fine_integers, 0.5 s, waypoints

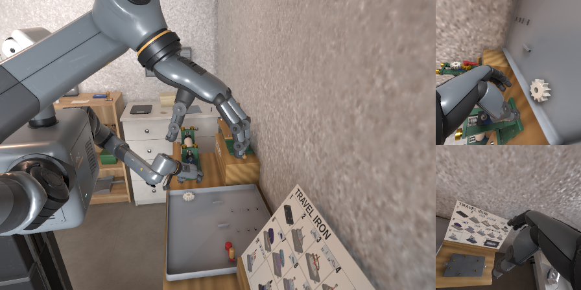R 413 -330 590, 0 0 -100, 91 -42 0, 96, tips 17 -13 122, 29 106 123, 6 107 125, -18 107 121. L 450 320 80, 4 61 -79, -100 3 -3, 57, tips 17 -10 124, 27 -84 125, 6 -84 124, -13 -40 66. Base. Camera 342 -729 775, 20 88 -44, 98 -22 1
41265,-33027,58959,-26460,-16847,8,9600,1684,-1273,12192,2906,10598,12349,560,10701,12461,-1797,10681,12108,44960,31993,7954,-18089,18535,5892,5717,1683,-1011,12381,2692,-8387,12491,560,-8369,12448,-1310,-4013,6625,0,0,0

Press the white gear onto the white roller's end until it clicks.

41286,-33038,58954,-26462,-16847,6,9600,1682,-1267,12195,2905,10593,12350,560,10697,12462,-1797,10676,12109,43968,28790,7597,-22776,20697,716,5756,1688,-977,12381,2666,-8410,12491,560,-8389,12451,-1336,-3998,6549,-2,0,-2
